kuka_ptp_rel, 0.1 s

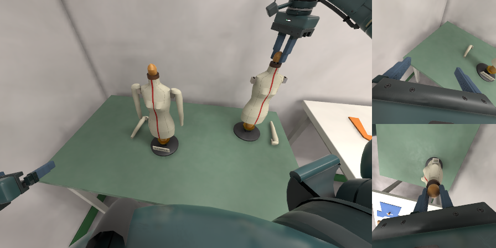R joints 117 62 -100 62 -86 109 -90, 479 -518 1108, 0 0 -100, 100 -1 0, 27. L joints -9 31 13 136 -149 71 10, 442 314 927, 82 -8 -57, -9 -100 1, 110. Torso joints 371. Base. Head -21 45. Camera 105 -29 1301, 66 -25 -71, -36 -93 0

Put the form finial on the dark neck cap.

R: PTP_REL {A1 -0.18, A2 0.06, A3 -0.02, A4 0.04, A5 0.01, A6 -0.18, A7 -0.02}
R: GRIP(15.7)
L: PTP_REL {A1 0.07, A2 0.00, A3 -0.07, A4 -0.03, A5 -0.05, A6 0.04, A7 0.02}
